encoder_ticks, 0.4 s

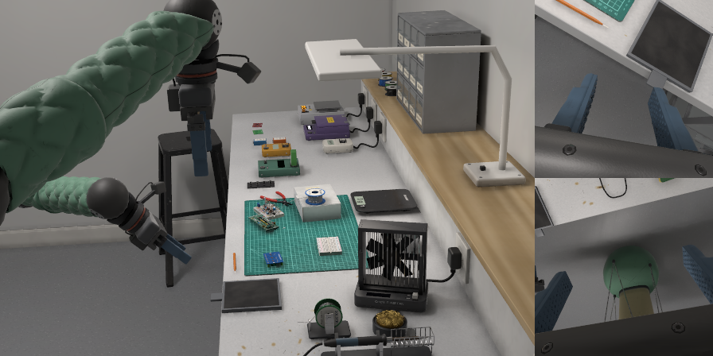R joints 99 38 -84 106 -81 98 -111, 733 -98 446, 0 0 -100, 0 -100 0, 110. L joints 13 47 -36 132 8 -85 70, 637 269 94, 67 13 -73, 29 -95 9, 52. Torso joints 810. Camera 823 -1182 818, 1 93 -36, 100 -3 -5
3169,2481,1089,3258,1129,3169,788,110,2197,2586,1635,3550,2141,1076,2844,52,810

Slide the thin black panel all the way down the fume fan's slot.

3169,2481,1089,3259,1129,3168,789,110,2239,2502,1542,3483,1997,1060,2819,52,811
